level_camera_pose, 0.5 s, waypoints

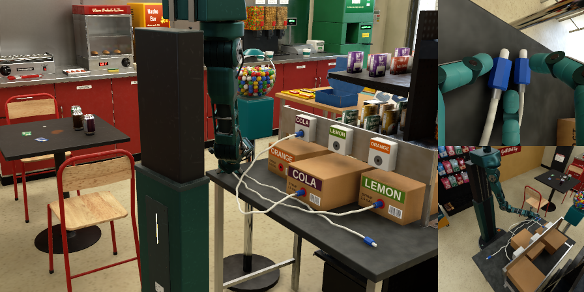R 54 714 1915, 7 54 84, 89 -42 19, 43, tips 0 -30 153, 26 15 152, -26 15 152. Base. Camera 739, 0 31 95, 100 0 0
R513678729507554584589458519043t500500500i500500500m500500500 B500500500

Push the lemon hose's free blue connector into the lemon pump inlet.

R513680728507554584589458519019t500514498i487492497m514492497
